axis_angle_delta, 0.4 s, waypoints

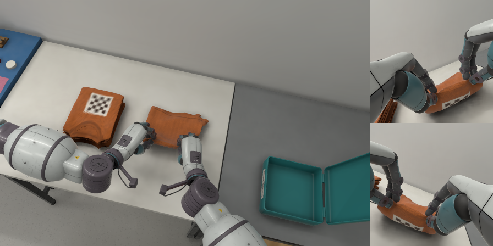R 703 -354 88, 45 26 -86, 89 -3 46, 0, tips 22 53 151, 30 69 154, 6 66 152. L 711 -240 88, 41 -33 -85, -88 10 -46, 0, tips 23 -50 152, 29 -70 155, 6 -68 154. Base. Camera 311 -360 986, 48 1 -88, 15 -99 7

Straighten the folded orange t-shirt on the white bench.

right position: -1.5 0.1 -3.1; rotation: 0.25 -0.96 -0.13 1.4; thumb: 0.3 1.8 -0.8; index: -0.1 -1.5 -0.6; middle: 0.1 -0.3 -0.2
left position: -1.5 0.1 -3.1; rotation: -0.17 -0.98 0.06 1.2; thumb: 0.2 -2.0 -0.8; index: 0.0 1.8 -0.7; middle: 0.0 0.6 -0.3
base: 0.0 0.0 0.0
